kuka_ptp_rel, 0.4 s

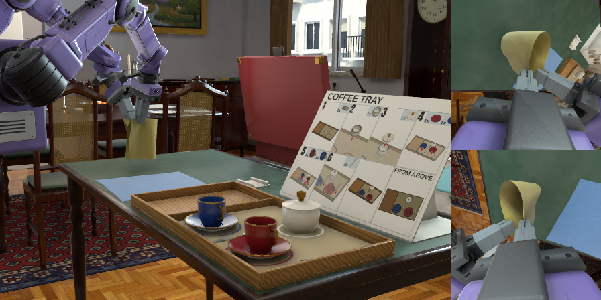R joints 131 -7 34 70 13 -66 43, 551 59 162, -2 30 -95, 8 -95 -30, 2. L joints 145 -1 4 94 56 -61 0, 548 102 161, 5 -53 -85, 7 -84 53, 2. Torso joints 693. Base. Camera -432 -1271 342, 71 69 -17, 70 -72 0

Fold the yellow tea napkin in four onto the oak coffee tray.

R: PTP_REL {A1 0.12, A2 0.32, A3 -0.06, A4 0.42, A5 -0.08, A6 0.21, A7 -0.25}
R: GRIP(4.4)
L: PTP_REL {A1 -0.02, A2 -0.23, A3 0.16, A4 -0.06, A5 0.03, A6 0.12, A7 0.17}
L: GRIP(4.4)
SET_base({forward 0.0, left 0.0, turn_left -5.04})
